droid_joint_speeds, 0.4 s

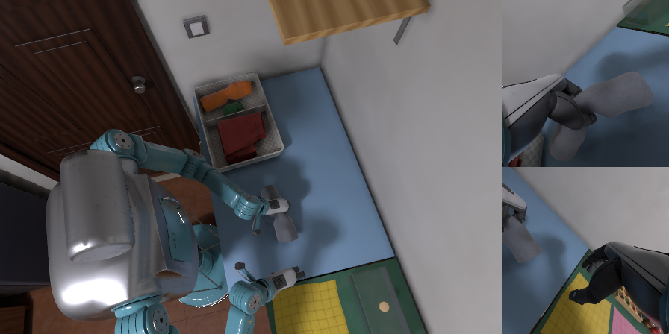R joints 20 53 -32 139 21 -84 55, 407 -238 993, 11 1 -99, 99 0 11, 54, tips 15 12 125, 21 81 126, 4 81 125. L joints 34 5 -58 91 -5 -82 59, 474 -7 876, 4 0 -100, -100 -1 -4, 15, tips 16 -32 124, 21 -62 125, 4 -63 125. Torso joints 382. Base. Camera 363 -256 2044, 5 37 -93, 95 -32 -7

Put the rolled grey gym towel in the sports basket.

[0.00, 0.00, 0.00, 0.00, 0.00, 0.00, 0.00, 0.44, 0.000, 0.000, 0.000, 0.000, 0.000, 0.000, 0.000, 0.000, 0.000, 0.04, 0.03, -0.03, 0.17, -0.03, -0.15, 0.04, 1.00, 0.000, 0.005, 0.001, -0.002, -0.004, 0.001, 0.000, -0.002, 0.003, 0.001, 0.000, 0.000, 0.000]
